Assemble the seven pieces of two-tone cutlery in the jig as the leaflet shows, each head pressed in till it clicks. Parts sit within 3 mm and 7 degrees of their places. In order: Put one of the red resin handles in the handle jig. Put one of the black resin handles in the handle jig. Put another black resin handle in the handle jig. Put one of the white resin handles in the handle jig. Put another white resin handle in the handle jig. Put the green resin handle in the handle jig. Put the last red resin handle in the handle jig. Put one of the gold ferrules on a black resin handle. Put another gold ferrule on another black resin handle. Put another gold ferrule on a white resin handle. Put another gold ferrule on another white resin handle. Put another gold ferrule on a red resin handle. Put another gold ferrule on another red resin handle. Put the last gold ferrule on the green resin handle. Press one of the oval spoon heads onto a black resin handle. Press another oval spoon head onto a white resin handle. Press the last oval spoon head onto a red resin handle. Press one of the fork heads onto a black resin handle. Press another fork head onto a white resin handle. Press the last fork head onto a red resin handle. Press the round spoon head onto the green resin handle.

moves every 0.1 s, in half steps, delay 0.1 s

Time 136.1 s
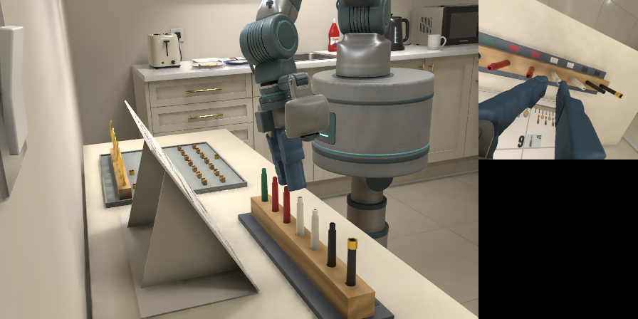C518 R519578448515597483530479407020e546453522

R459498606508496496500
R458498606506496496500
R460496605506498496500
R462496605506498496500
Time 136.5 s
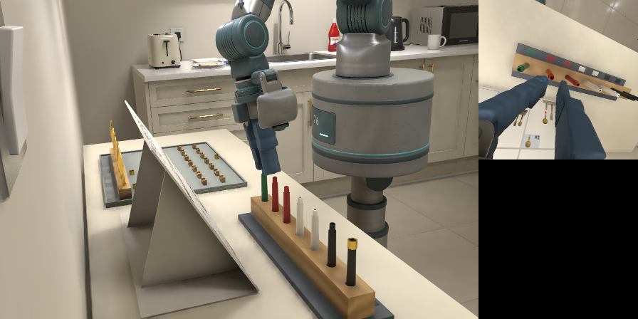C518 R510578471518598488532483407020e539447531

R461498605503498497500
R459498606501500496500
R457498603
R456500601501500498500
